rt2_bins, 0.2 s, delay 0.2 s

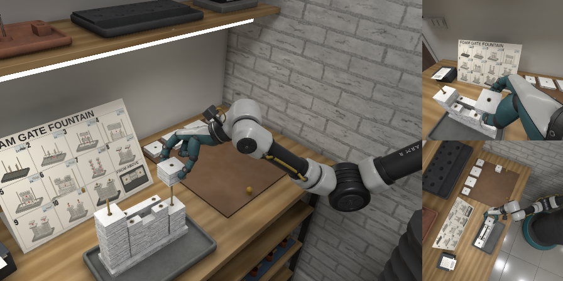R 649 -326 1038, 47 37 -80, 64 -77 1, 49, tips 15 13 124, 23 77 126, 6 77 125, -10 43 56, -22 42 51. Base. Camera 631 341 1575, -9 -82 -56, -100 7 6

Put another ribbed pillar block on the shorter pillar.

0 127 128 111 128 128 128 165 128 128 128 128 128 128 128 128 128 128 128 128 128 128 128 128 128 128
